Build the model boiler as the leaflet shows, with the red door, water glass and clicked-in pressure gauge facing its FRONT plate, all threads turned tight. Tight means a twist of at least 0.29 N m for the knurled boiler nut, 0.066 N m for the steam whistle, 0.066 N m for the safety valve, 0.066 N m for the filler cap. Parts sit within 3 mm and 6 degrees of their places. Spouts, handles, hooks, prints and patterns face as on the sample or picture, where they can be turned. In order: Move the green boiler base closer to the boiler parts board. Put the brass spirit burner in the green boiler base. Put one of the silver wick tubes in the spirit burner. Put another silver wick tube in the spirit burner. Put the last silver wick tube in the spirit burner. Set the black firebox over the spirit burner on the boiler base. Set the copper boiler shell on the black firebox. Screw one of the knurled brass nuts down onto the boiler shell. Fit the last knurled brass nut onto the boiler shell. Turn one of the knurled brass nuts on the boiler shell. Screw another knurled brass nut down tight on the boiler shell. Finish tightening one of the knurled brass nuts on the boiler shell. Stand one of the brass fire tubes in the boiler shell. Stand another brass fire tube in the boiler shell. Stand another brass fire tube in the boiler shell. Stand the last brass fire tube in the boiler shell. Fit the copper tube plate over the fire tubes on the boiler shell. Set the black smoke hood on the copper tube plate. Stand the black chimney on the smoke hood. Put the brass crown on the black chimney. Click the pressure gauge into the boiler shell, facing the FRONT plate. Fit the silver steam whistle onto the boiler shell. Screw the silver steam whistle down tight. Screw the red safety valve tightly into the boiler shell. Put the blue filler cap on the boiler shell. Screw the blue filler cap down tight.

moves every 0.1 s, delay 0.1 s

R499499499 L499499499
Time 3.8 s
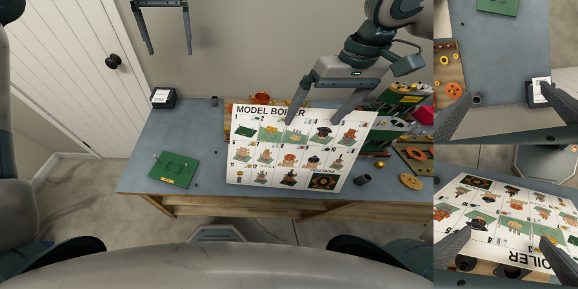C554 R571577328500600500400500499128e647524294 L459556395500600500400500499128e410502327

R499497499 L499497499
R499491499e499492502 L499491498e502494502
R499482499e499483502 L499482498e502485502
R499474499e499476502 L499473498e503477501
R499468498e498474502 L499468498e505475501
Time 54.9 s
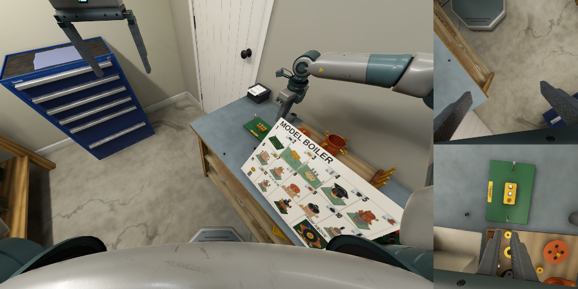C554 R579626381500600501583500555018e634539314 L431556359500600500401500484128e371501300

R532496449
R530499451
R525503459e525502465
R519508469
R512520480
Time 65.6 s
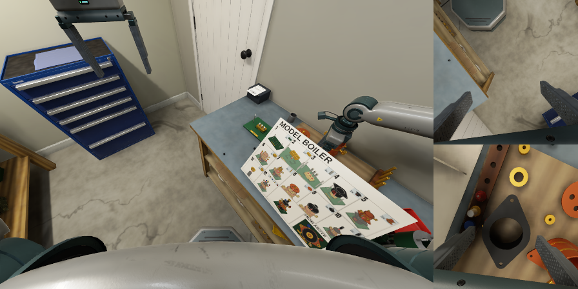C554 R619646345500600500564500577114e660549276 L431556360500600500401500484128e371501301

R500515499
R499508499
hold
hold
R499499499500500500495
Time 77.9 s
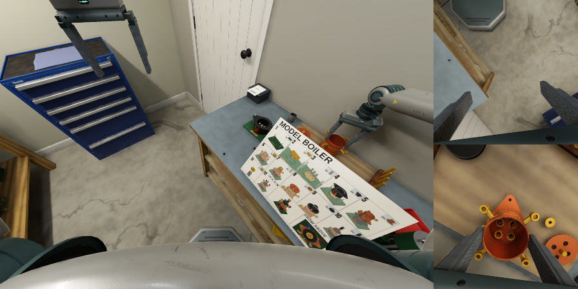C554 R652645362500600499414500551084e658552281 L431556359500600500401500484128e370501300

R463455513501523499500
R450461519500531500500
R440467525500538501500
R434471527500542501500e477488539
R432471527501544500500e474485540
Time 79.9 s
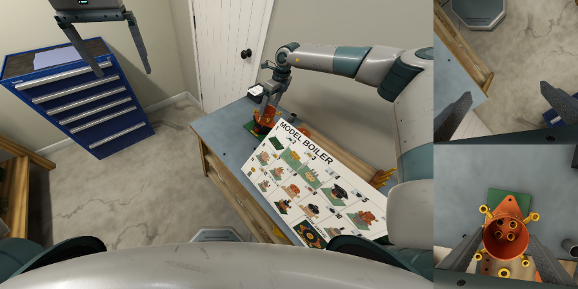C554 R567626398500600500581500559084e614542328 L431556359500600500401500484128e370501300

hold
R500497499
R500499499
R500502499
R500503498
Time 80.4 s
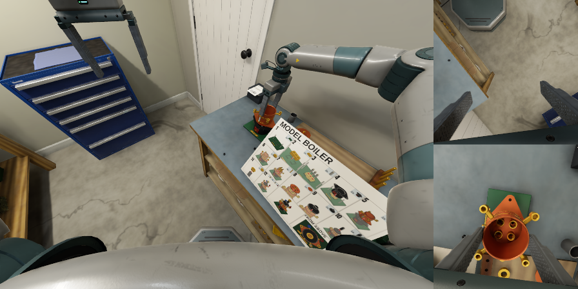C554 R567627398500600500581500559084e615542328 L431556359500600500401500484128e370501300

R500506498
R500507498
R500507498
R499503499
R499500499
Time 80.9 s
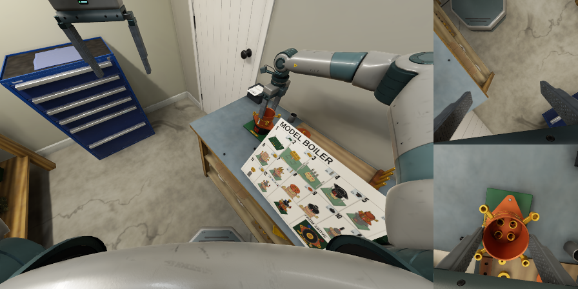C554 R568631398500600500581500559084e614544328 L431556359500600500401500484128e370501300

hold
R500496498
hold
hold
R500499498500500500518
hold
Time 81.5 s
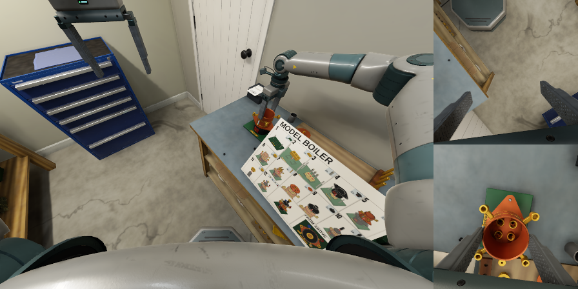C554 R568632398500600500581500559084e614545328 L431556359500600500401500484128e371501300

hold
hold
hold
hold
hold
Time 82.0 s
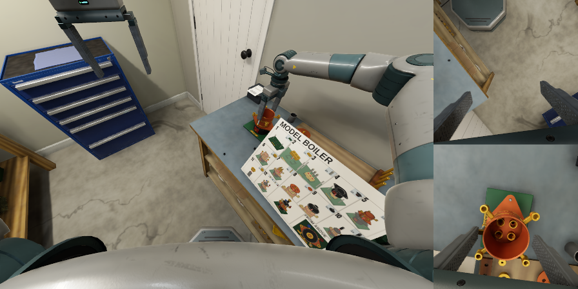C554 R568632398500600500581500559102e614545329 L431556359500600500401500484128e371501300

hold
hold
R500499499
hold
R501500499
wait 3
R502490498
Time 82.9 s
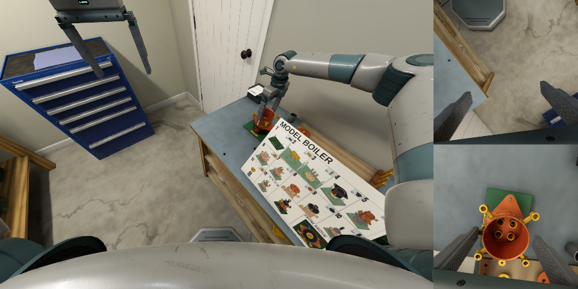C554 R568633398500600500581500559102e614545329 L431556359500600500401500484128e371501300

R505482496500500500495
R513477492500498500500
R524479487500497500495
R537486481500495500500
R548493476500493500495e536495473
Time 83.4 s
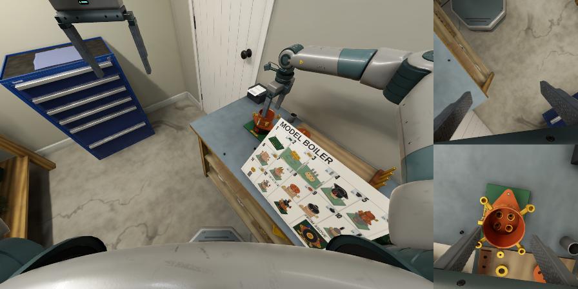C554 R571627397500600500580500560092e619542326 L431556359500600500401500484128e371501300

R554498473500492500500e538498470
R556501472499492500495e537501468
R555506472499492500500e535504467
R555513472499493500495
R551522474500493500500
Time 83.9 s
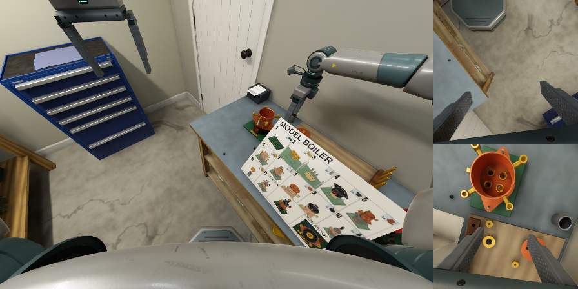C554 R593625386500600500573500569082e637541311 L431556359500600500401500484128e371501300

R548530475500493500495
R545536477500494500500
R542539478500494500495
R538539480500495500500
R534536482500495499495
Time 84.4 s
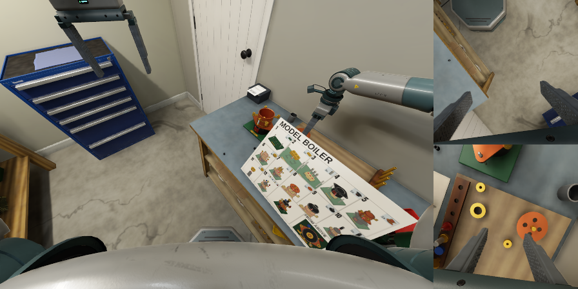C554 R618639374499600500564500577067e648548298 L431556359500600500401500484128e370501301

R524530487
R513523492500498500495
R505514496500499500500
R502505498500500500495
hold
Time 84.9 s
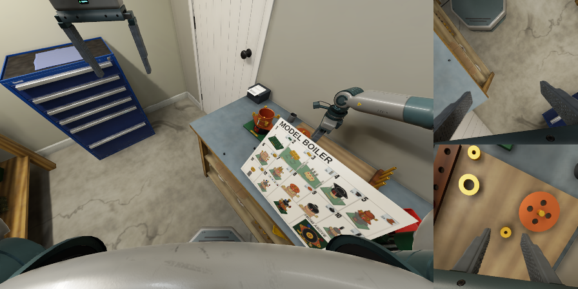C554 R628653369499600500560500580057e651554293 L431556359500600500401500484128e370501301

R499498499500500500495
hold
R499499499500500500495
hold
R499499499500500499495
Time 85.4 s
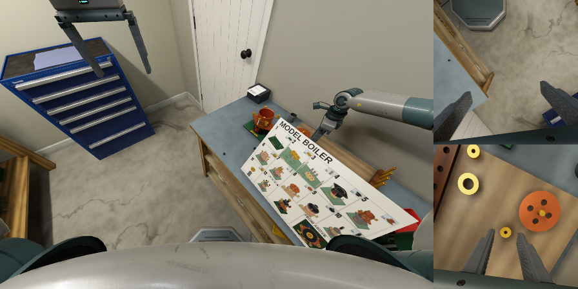C554 R628653369499600500560501580042e651554293 L431556359500600500401500484128e371501301

hold
R499498499501500500497
Re499497502
R500499499500500500500
hold
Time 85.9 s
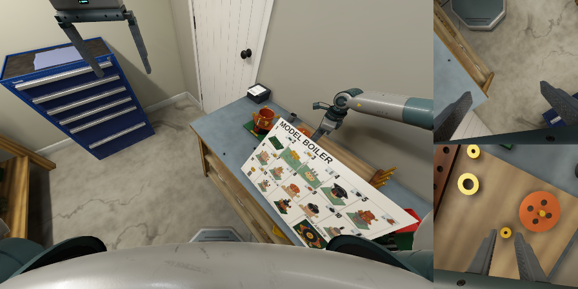C554 R628653369500600500560500580034e652553293 L431556359500600500401500484128e371501301

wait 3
R499498499
hold
R499498499
hold
hold
R499507499
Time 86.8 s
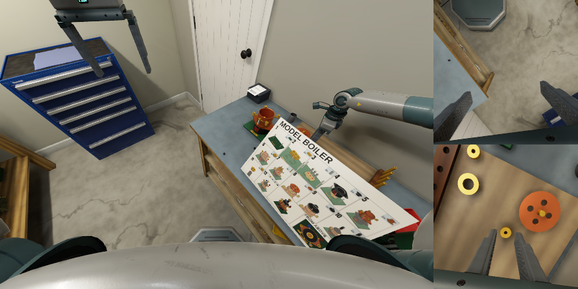C554 R628653369500600500560500580034e651552293 L431556359500600500401500484128e371501301

R499515499
R499519499
R499517499
R499511499
hold
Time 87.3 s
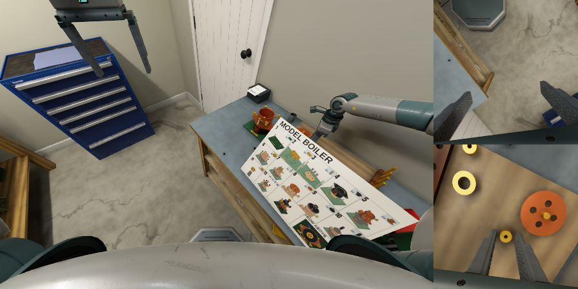C554 R628659369500600500560500580034e650555295 L431556359500600500401500484128e371501301

hold
R499499499500500500495
hold
R500499499500500500495
hold
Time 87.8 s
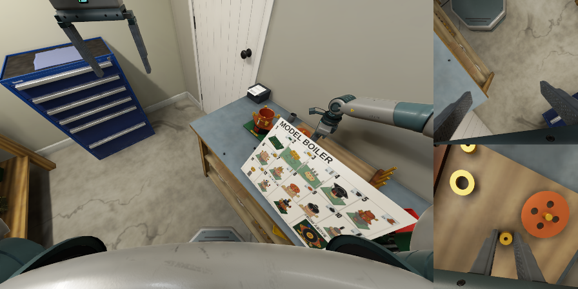C554 R628660369500600500560500580029e650556295 L431556359500600500401500484128e371501301

R500498499501500500495
hold
R499498499500500500495
hold
hold
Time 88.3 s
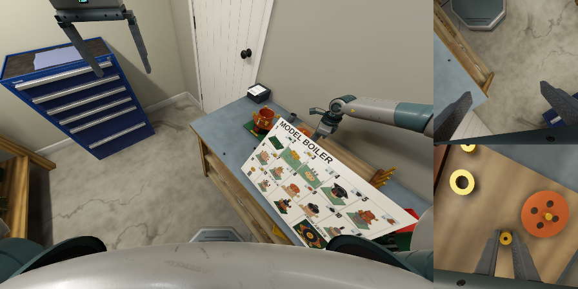C554 R628660369500600500560500580022e650556295 L431556359500600500401500484128e371501301

hold
R499489499
R497477499
R491463502500499500500
R481455505500497500500
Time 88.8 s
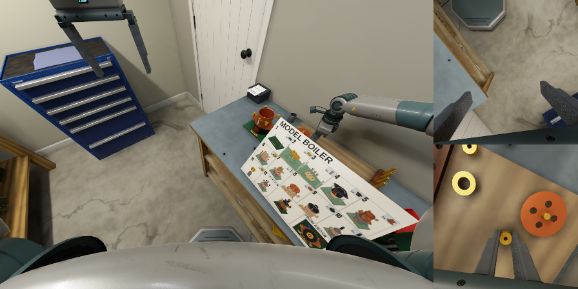C554 R627657369500600500560500580022e651555294 L431556359500600500401500484128e371501300

R468455509500496500500
R456458512500495500500e486482520
R450461514500494500500e482482525
R448462515500493500500e478483529
R447463515500493500500e476484529
